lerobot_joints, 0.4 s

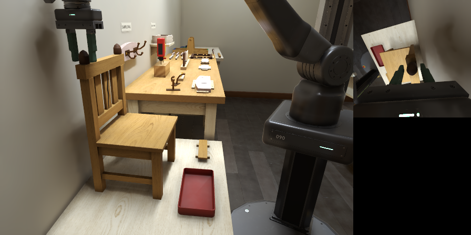R joints 45 60 23 0 97 117, 519 -550 441, 0 0 -100, 31 -95 0, 44. Torso joints 457. Base. Camera 942 35 531, -78 -51 -37, -55 83 1
{"j1.pos": 44.9, "j2.pos": 60.2, "j3.pos": 23.3, "j4.pos": 0.0, "j5.pos": 96.6, "j6.pos": 117.0, "grip.pos": 40, "t1.pos": 457.3, "forward.pos": 0.0, "left.pos": 0.0, "turn_left.pos": 0.0}

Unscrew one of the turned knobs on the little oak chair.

{"j1.pos": 44.9, "j2.pos": 60.1, "j3.pos": 23.8, "j4.pos": 0.1, "j5.pos": 96.1, "j6.pos": 117.1, "grip.pos": 17, "t1.pos": 457.3, "forward.pos": 0.1, "left.pos": 0.1, "turn_left.pos": 0.0}
